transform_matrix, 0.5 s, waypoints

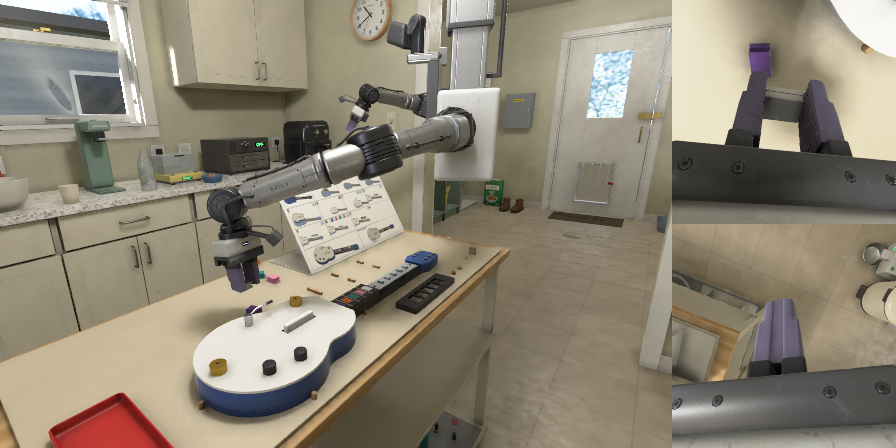R 480 -361 398, 52 2 -85, 10 -99 4, 0. L 475 691 101, -15 6 -99, 32 95 1, 29. Base. Camera 76 1354 436, 26 -93 -27, -96 -26 -3
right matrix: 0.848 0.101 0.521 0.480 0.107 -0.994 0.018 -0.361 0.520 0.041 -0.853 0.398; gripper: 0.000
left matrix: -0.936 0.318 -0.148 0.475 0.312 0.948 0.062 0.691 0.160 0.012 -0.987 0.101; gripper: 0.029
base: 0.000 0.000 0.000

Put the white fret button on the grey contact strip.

right matrix: 0.848 0.100 0.521 0.479 0.107 -0.994 0.017 -0.361 0.519 0.042 -0.854 0.398
left matrix: -0.985 -0.080 -0.150 0.402 -0.080 0.997 -0.009 0.512 0.150 0.003 -0.989 0.115; gripper: 0.000
